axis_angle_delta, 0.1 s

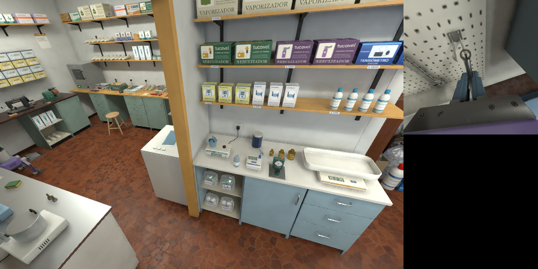R 688 360 635, 84 -16 -52, -19 -98 0, 12. Base. Camera -3745 841 1231, 31 -78 -54, -94 -33 -7

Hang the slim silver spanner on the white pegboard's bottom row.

position: 0.6 -0.2 -0.7; rotation: -0.20 -0.98 0.00 4.9; gripper: 0.0
base: 0.0 0.0 0.0
